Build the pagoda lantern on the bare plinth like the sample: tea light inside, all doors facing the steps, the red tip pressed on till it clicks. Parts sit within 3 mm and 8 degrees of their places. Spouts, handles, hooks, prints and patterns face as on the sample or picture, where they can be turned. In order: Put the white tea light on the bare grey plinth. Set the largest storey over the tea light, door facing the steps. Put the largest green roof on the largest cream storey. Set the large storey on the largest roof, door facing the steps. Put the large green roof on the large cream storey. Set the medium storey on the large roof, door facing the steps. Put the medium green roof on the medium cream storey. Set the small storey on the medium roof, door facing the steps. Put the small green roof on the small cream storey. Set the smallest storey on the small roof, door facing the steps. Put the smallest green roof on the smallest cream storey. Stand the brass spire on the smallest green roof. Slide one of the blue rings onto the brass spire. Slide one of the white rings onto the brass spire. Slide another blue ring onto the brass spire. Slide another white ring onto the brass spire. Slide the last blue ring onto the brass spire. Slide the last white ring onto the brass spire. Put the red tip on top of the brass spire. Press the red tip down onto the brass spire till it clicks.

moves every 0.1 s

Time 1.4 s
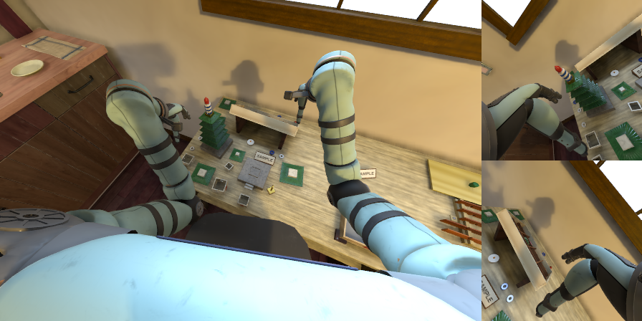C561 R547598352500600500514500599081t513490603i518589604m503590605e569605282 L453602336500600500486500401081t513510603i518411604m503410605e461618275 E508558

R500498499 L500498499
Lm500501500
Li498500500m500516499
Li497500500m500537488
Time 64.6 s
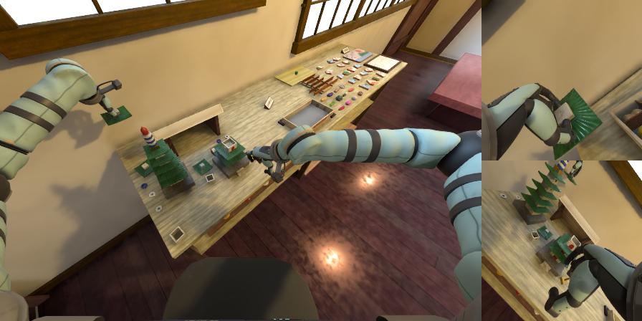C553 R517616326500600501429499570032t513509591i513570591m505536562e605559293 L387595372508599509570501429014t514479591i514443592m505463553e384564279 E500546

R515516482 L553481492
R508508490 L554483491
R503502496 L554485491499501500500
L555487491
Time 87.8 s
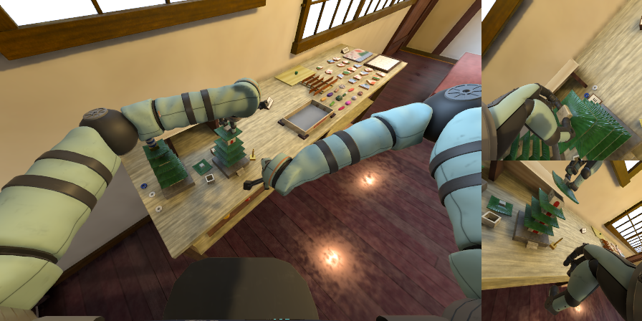C553 R520621321500600500500500600028t513511591i513567592m505537562e587544304 L488601358500600500566500425010t514477591i515446592m505463553e436558308 E500546

hold
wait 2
R499499499 L498498499
R498499499
hold
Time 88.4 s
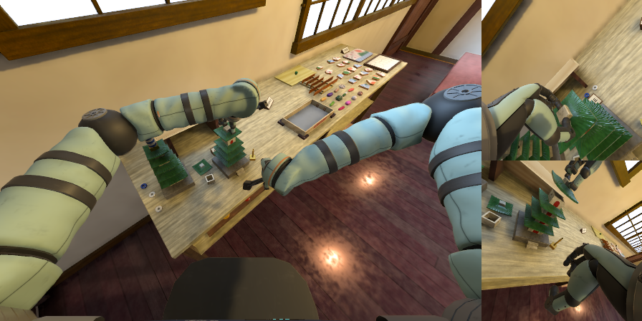C553 R520621321500600500500500600028t513511591i513567592m505537562e587544304 L488601358500600500566500425010t514477591i515446592m505463553e436558308 E500546

hold
hold
L500499498
hold
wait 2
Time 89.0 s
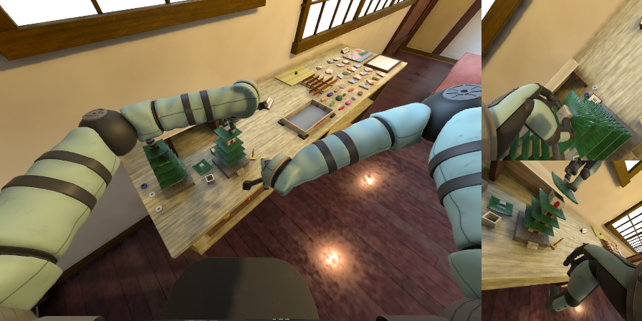C553 R520621321500600500500500600028t513511591i513567592m505537562e587544304 L488602358500600500566500425010t514477591i515446592m505463553e436558308 E500546

L500501498501500500500
L500503498
L500504498
L499504498
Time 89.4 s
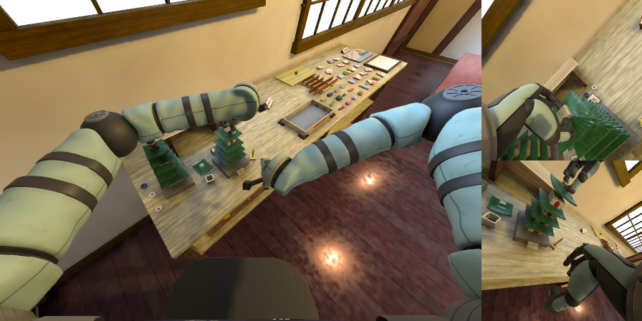C553 R520621321500600500500500600028t513511591i513567592m505537562e587544304 L488604358500600501566501425010t514477591i515446592m505463553e436559308 E500546

L499505499
L499505499
L500503499
L500502498
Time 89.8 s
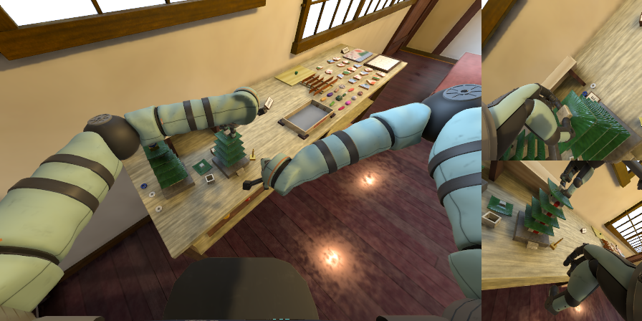C553 R520621321500600500500500600028t513511591i513567592m505537562e587544304 L488606358500600501566501425010t514477591i515446592m505463553e436561307 E500546

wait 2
R500499499 L499499499t500496498i501505497
Lt500499499i500502499
Lt500501500i500499500
Lt500502500i500499500
L500497499t500503500i500498500
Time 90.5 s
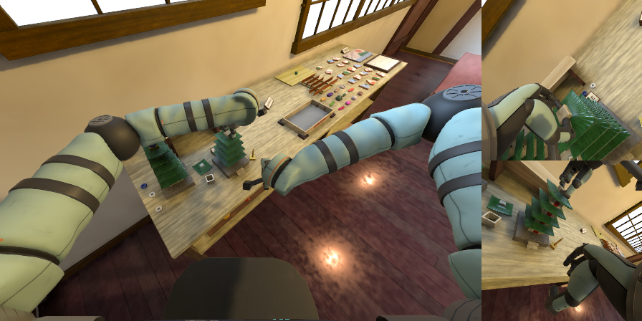C553 R520621321500600500500500600028t513511591i513567592m505537562e587544304 L488607358500600501566501425012t514478591i515445592m505463553e436562307 E500546

L500494499t500503500i500498500
L500490498t499506501i499493500m500500501
L497486498t498508501i498490500m500501505
L486483497500502501500t499507500m500500505
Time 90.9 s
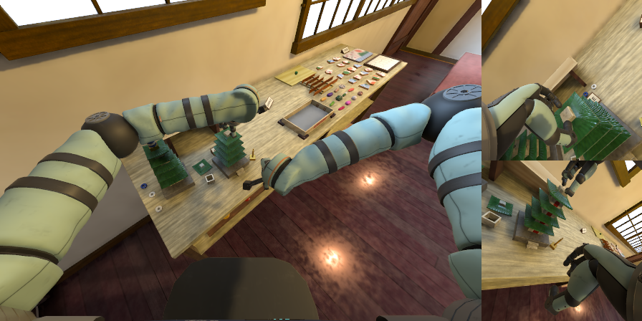C553 R520621321500600500500500600028t513511591i513567592m505537562e587544304 L487604358500600501566501425020t514484591i514439592m505463554e435559308 E500546

L474483494499503502500m500500505
L463495489497505503500m500500505e466502494
L460509484496506503500e461512490
L468520475496507504500m500500503
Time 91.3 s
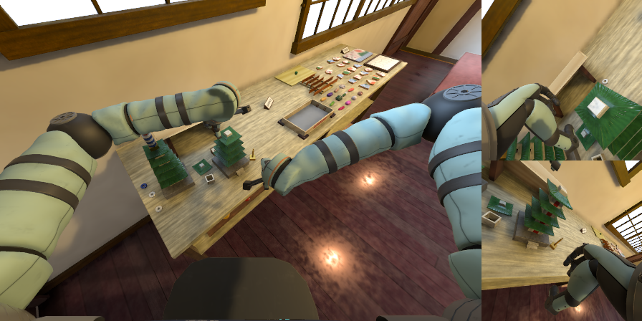C553 R520621321500600500500500600028t513511591i513567592m505537562e587544304 L473602354496600498560501420027t513488591i513434592m505463561e421559305 E500546

L480526467497507505500
L491532466497507505500
L498537469496507504500
L501542476496507504500
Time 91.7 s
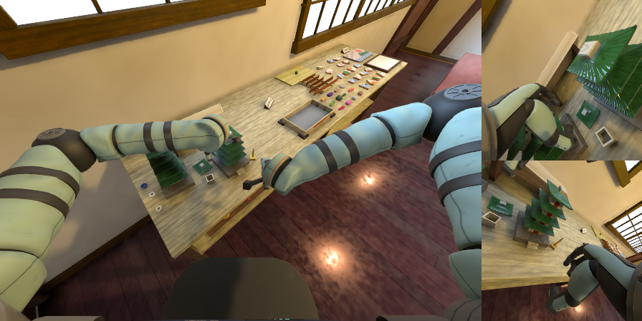C553 R520621321500600500500500600028t513511591i513567592m505537562e587544304 L468616340489599494551501414027t513488591i513434592m505463562e413566301 E500546

L501545484497506505500
L500543491498505504500e505532491
L500537495498504502500
L500525497499503501500
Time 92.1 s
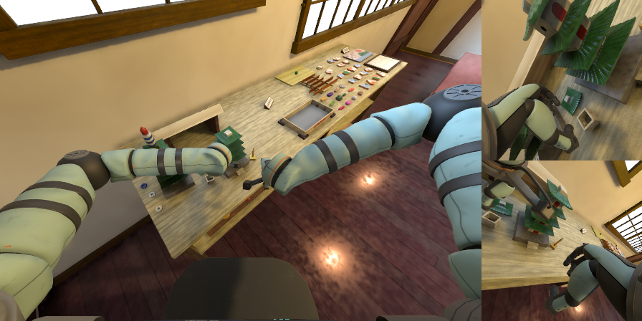C553 R520621321500600500500500600028t513511591i513567592m505537562e587544304 L468633335483598492544500410027t513488591i513434592m505463562e415579297 E500546

L500514498
L500506498
hold
hold
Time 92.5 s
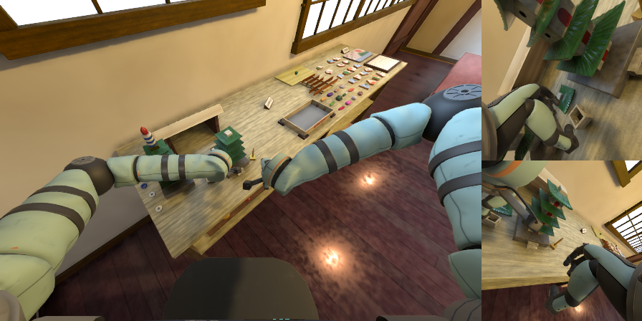C553 R520621321500600500500500600028t513511591i513567592m505537562e587544304 L468640335482598491543500410027t513488591i513434592m505463562e415581296 E500546

hold
hold
L500505500
L500512500
L500516499
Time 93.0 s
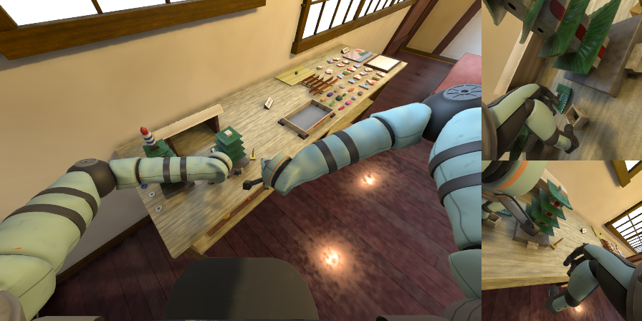C553 R520621321500600500500500600028t513511591i513567592m505537562e587544304 L468644335482598491543500410027t513488591i513434592m505463562e416583296 E500546

L500516498
L500512499
L500508499
hold
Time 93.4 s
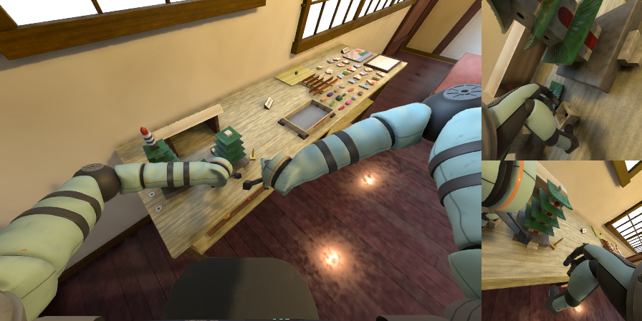C553 R520621321500600500500500600028t513511591i513567592m505537562e587544304 L468649335482598491543500410027t513488591i513434592m505463562e417586295 E500546

hold
hold
L500499499t501495500i501505500
hold
L500500499t500495500i501505500
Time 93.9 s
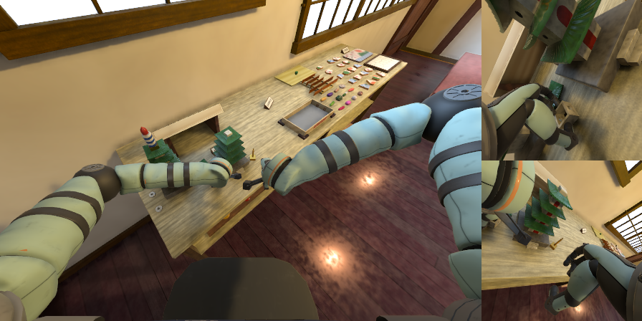C553 R520621321500600500500500600028t513511591i513567592m505537562e587544304 L468649335482598491543500410021t514484591i514438592m505463562e417586295 E500546

Li501505500
L500499499
Lt500501500
Lt500500499i500503498
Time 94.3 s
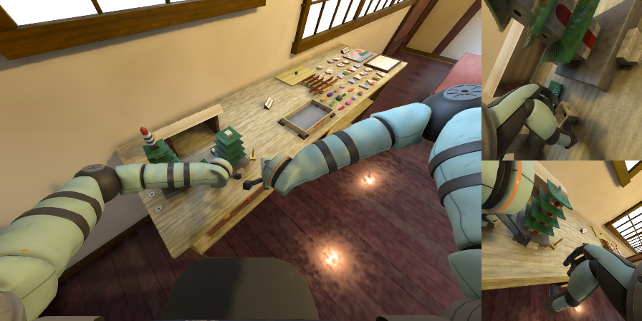C553 R520621321500600500500500600028t513511591i513567592m505537562e587544304 L468650335482598491543500410019t514484591i514441592m505463562e417586295 E500546

Lt500496498i500506497m500500497
L500497499t500492498i501508496
L500489499
L500479499500502500500t501491498i502510497m500500497
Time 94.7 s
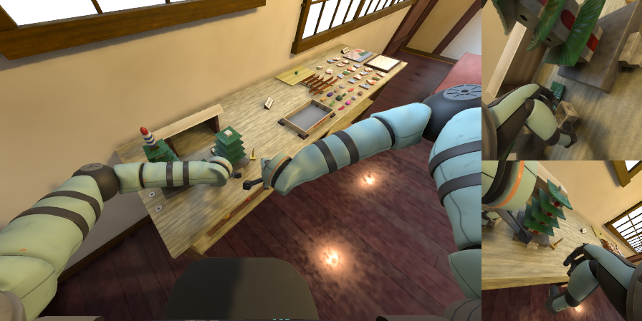C553 R520621321500600500500500600028t513511591i513567592m505537562e587544304 L468647335483598492542500409017t514482591i514442591m505463559e416586295 E500546

L500472499500508501500
L500468499500514501500m500500497
L500471498500517500500t500492497
L500476498500518500500t500493498i501509497m500500498
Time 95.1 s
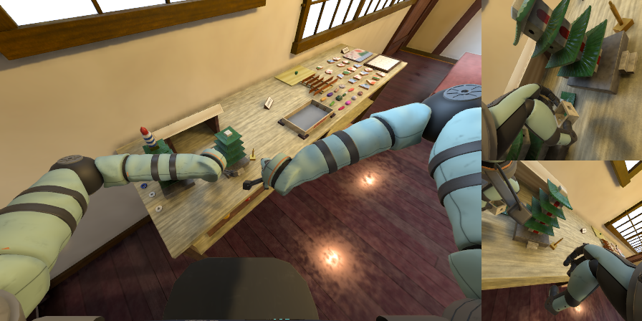C553 R520621321500600500500500600028t513511591i513567592m505537562e587544304 L468635335481598496522500402016t514481591i515442592m505463556e411579295 E500546

L500479499500519500500t500494498i500508497m500500498
L500480499500519500500t500495498m500500498
L500480499500518500500t500496498i501507497m500500498
L500479498499518500500i501507498m500499498
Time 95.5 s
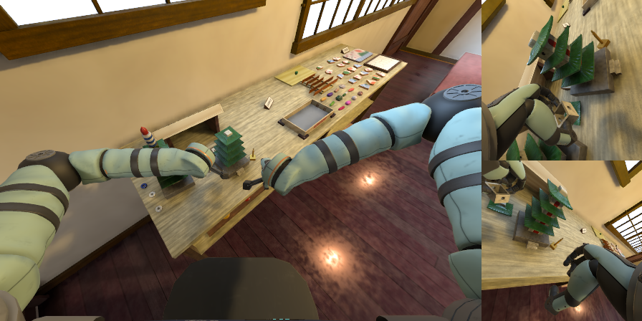C553 R520621321500600500500500600028t513511591i513567592m505537562e587544304 L468627335480598501497500400016t514482591i514442592m506463554e404573294 E500546

L500480498499519500500t500497498i501506498e484482496
L500480499500519499500e485482495
L500480499500519499500
L500479499500519500500
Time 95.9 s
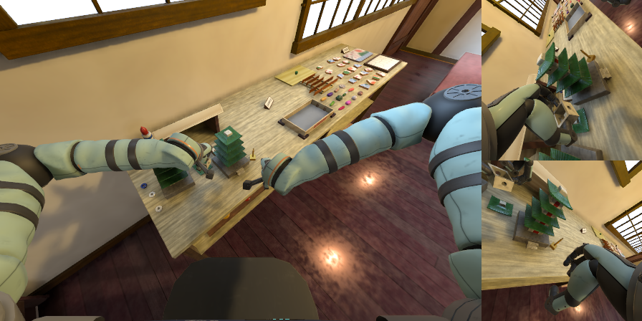C553 R520621321500600500500500600028t513511591i513567592m505537562e587544304 L468618335482598507465500406017t514481591i514442592m505462553e397565291 E500546

L500480498500518500500
L500480498500518500500
L500480499500519500500m500500501
L501480500500519500500
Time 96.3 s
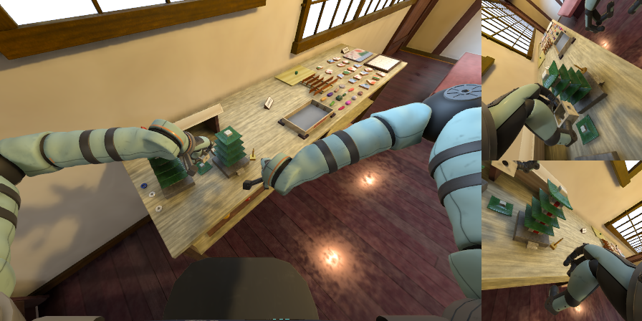C553 R520621321500600500500500600028t513511591i513567592m505537562e587544304 L468611335484598511443500418017t514481591i514442592m505462553e391559288 E500546

L501479500499519500500
L501480500499519500500
L502480501500519500500
L502480501500519500500
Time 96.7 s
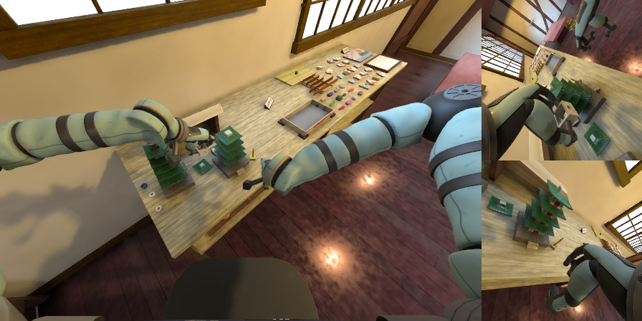C553 R520621321500600500500500600028t513511591i513567592m505537562e587544304 L469601336488598515420500441017t514481591i514442592m505462553e388553286 E500546

L502480502500518500500
L503480502500519500500
L504481503500519500500
L505481504500519500500
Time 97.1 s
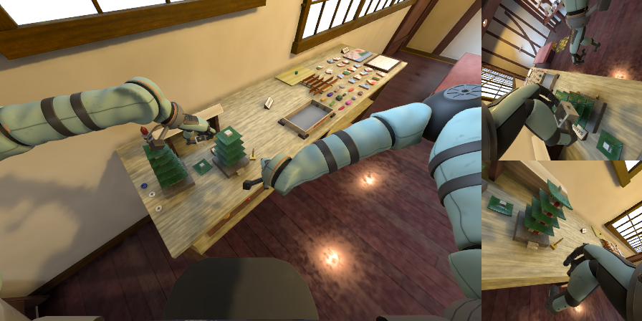C553 R520621321500600500500500600028t513511591i513567592m505537562e587544304 L470593338493598518406500465017t514481591i514442592m505462553e388549286 E500546

L506482505500519500500
L507483506500519500500
L507484507500519500500
L508485508500519500500
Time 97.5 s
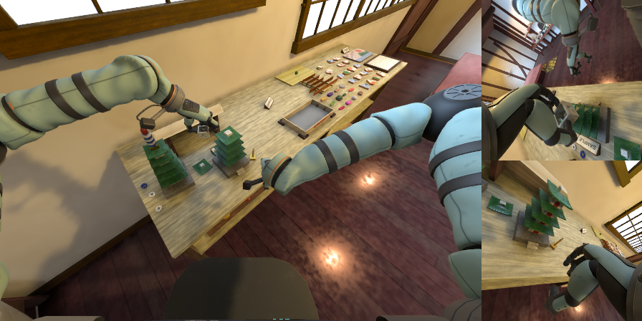C553 R520621321500600500500500600028t513511591i513567592m505537562e587544304 L473586341499598519400500494017t514481591i514442592m505462553e392548289 E500546

L510487509500518500500t499498499
L511489510501518501500
L512493512501519501500
L512496512500519500500
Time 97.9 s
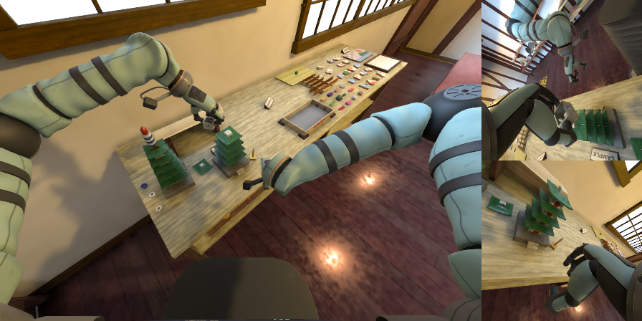C553 R520621321500600500500500600028t513511591i513567592m505537562e587544304 L478583346504598519403499523017t514481591i514442592m505462553e401550296 E500546

L512500512500518500500
L512504512501518500500
L511507511501519500500
L510509510500519500500
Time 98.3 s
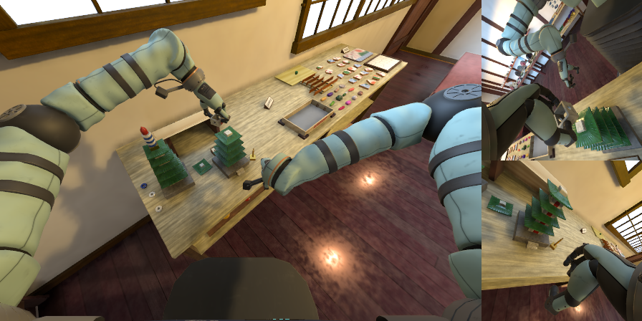C553 R520621321500600500500500600028t513511591i513567592m505537562e587544304 L483586352509598517413500550017t514481591i514442592m505462553e413552302 E500546

L510511509500518501500
L510513509501518501500
L510516510501516500500
L510520510501513500500e542512507
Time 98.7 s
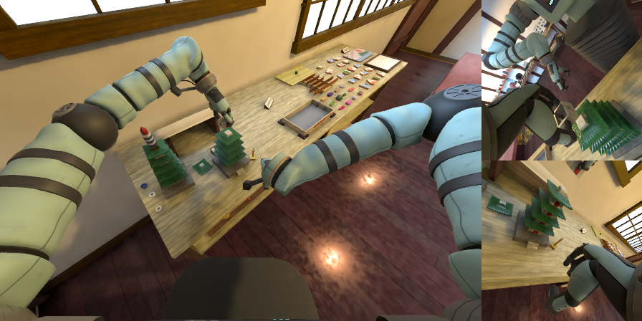C553 R520621321500600500500500600028t513511591i513567592m505537562e587544304 L487593357514598514429500570017t514481591i514442592m505462553e428555307 E500546

L507518506501508501500e533514503
L503513501501503501500e518511501
L500506499e507505501
hold
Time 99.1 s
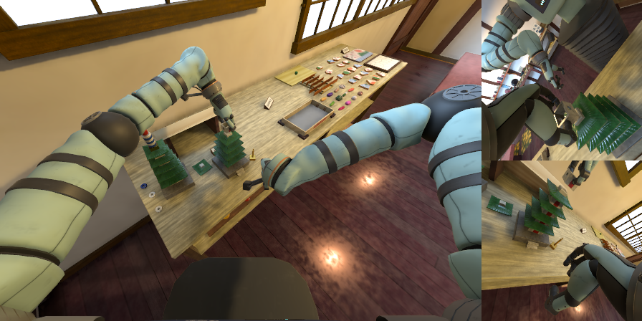C553 R520621321500600500500500600028t513511591i513567592m505537562e587544304 L489598358513598513433499574017t514481591i514442592m505462553e436559307 E500546

L499498498500500500500
L500498498
hold
hold
hold
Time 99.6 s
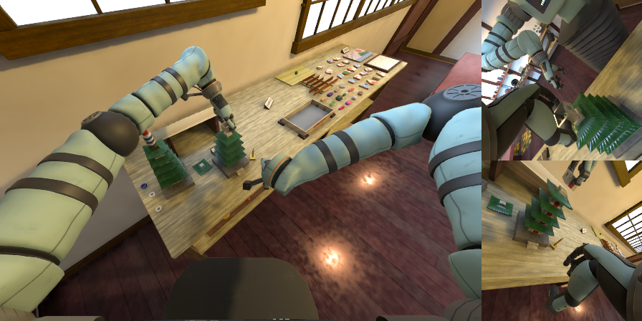C553 R520621321500600500500500600028t513511591i513567592m505537562e587544304 L489598358513598513433499574017t514481591i514442592m505462553e436559308 E500546

L499500499
L500501499
L500500498
hold
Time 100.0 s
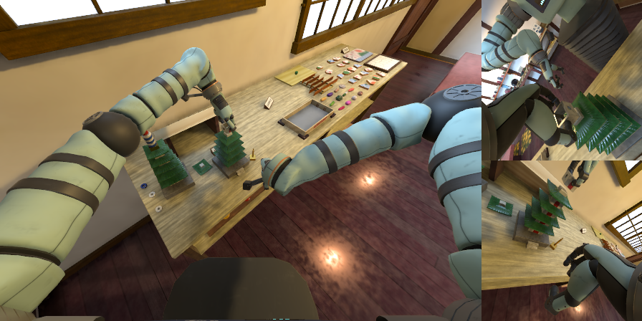C553 R520621321500600500500500600028t513511591i513567592m505537562e587544304 L489599358513598513433499574017t514481591i514442592m505462553e436560308 E500546

hold
hold
hold
L500499498
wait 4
L500499498
hold
L499499498
hold
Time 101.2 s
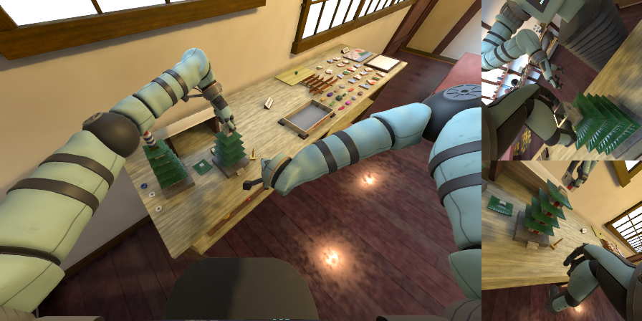C553 R520621321500600500500500600028t513511591i513567592m505537562e587544304 L489599358513598513433499574017t514481591i514442592m505462553e436560307 E500546

hold
L500500498500501500500
L500502497
L500503497500501500500
L499504498
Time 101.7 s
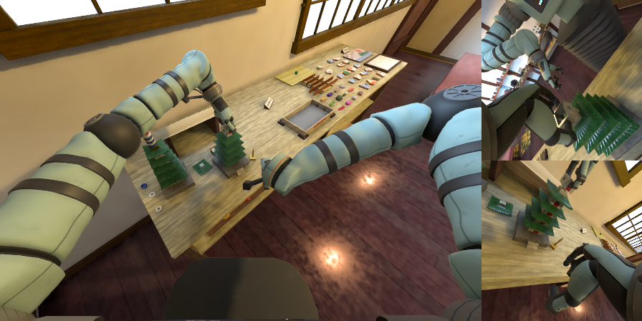C553 R520621321500600500500500600028t513511591i513567592m505537562e587544304 L489601358514598513434499575017t514481591i514442592m505462553e436560307 E500546

L499505499
L500505498
L500504498
L500503498
